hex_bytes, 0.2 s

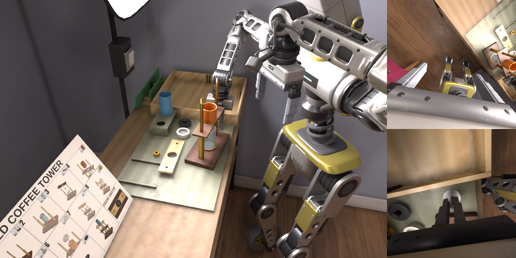R 108 812 1145, 0 100 1, 97 0 -23, 10. L 190 417 645, 0 100 0, -37 0 93, 110. Base. Camera 1664, 0 60 80, 100 1 0

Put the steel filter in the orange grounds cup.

8007FF785800800800FF8800800800800800800000800800800
